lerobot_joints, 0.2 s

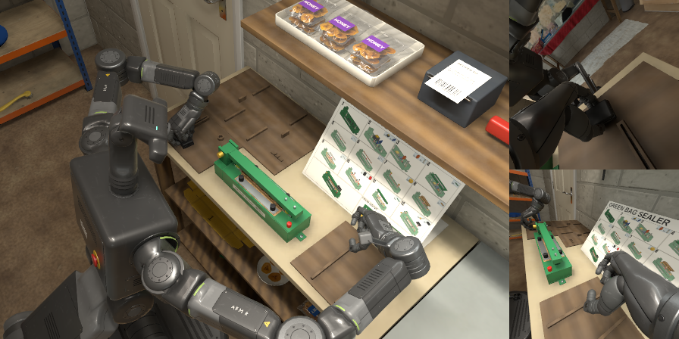R joints 117 64 -102 75 148 -75 -37, 526 -303 943, -28 44 -85, 64 75 18, 21, tips 16 22 106, 17 72 108, 6 43 74, -10 40 66, -22 39 59. L joints 108 68 -99 113 120 -110 -127, 335 329 823, 0 -1 -100, 100 7 0, 34, tips 15 -19 124, 24 -68 126, 7 -68 125, -9 -40 58, -21 -40 53. Torso joints 156. Base. Camera -15 -746 2000, 32 55 -77, 86 -51 0
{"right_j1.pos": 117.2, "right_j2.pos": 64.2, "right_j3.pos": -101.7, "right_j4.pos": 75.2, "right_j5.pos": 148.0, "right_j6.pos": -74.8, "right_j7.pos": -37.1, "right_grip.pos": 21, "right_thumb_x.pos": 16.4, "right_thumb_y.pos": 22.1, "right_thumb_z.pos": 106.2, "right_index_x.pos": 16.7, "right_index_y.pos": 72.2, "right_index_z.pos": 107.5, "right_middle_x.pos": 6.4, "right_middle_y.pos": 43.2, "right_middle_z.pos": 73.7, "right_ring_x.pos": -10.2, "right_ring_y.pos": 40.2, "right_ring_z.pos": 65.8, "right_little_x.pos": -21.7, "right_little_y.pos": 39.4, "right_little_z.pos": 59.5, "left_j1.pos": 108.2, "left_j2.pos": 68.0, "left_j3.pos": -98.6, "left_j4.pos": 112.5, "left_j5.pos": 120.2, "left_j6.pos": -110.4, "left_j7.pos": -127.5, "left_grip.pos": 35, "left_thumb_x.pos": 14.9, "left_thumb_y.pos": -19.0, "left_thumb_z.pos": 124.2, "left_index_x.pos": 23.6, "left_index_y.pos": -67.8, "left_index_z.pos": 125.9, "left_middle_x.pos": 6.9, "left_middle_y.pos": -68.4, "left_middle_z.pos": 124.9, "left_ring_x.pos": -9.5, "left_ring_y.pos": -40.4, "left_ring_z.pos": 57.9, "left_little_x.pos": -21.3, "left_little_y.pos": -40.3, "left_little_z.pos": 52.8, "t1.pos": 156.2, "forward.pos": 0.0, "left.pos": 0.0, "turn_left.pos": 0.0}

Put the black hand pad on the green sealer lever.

{"right_j1.pos": 117.3, "right_j2.pos": 64.2, "right_j3.pos": -101.7, "right_j4.pos": 75.2, "right_j5.pos": 148.0, "right_j6.pos": -74.8, "right_j7.pos": -37.1, "right_grip.pos": 21, "right_thumb_x.pos": 16.4, "right_thumb_y.pos": 22.1, "right_thumb_z.pos": 106.2, "right_index_x.pos": 16.2, "right_index_y.pos": 71.8, "right_index_z.pos": 107.4, "right_middle_x.pos": 6.4, "right_middle_y.pos": 43.8, "right_middle_z.pos": 73.1, "right_ring_x.pos": -10.2, "right_ring_y.pos": 40.2, "right_ring_z.pos": 65.9, "right_little_x.pos": -21.5, "right_little_y.pos": 39.5, "right_little_z.pos": 59.5, "left_j1.pos": 110.0, "left_j2.pos": 67.6, "left_j3.pos": -97.0, "left_j4.pos": 112.7, "left_j5.pos": 123.9, "left_j6.pos": -110.5, "left_j7.pos": -121.4, "left_grip.pos": 20, "left_thumb_x.pos": 17.8, "left_thumb_y.pos": -48.3, "left_thumb_z.pos": 116.0, "left_index_x.pos": 22.1, "left_index_y.pos": -51.3, "left_index_z.pos": 121.6, "left_middle_x.pos": 5.5, "left_middle_y.pos": -56.6, "left_middle_z.pos": 120.6, "left_ring_x.pos": -10.0, "left_ring_y.pos": -41.3, "left_ring_z.pos": 56.6, "left_little_x.pos": -21.2, "left_little_y.pos": -41.1, "left_little_z.pos": 51.9, "t1.pos": 156.3, "forward.pos": 0.1, "left.pos": 0.0, "turn_left.pos": 0.0}
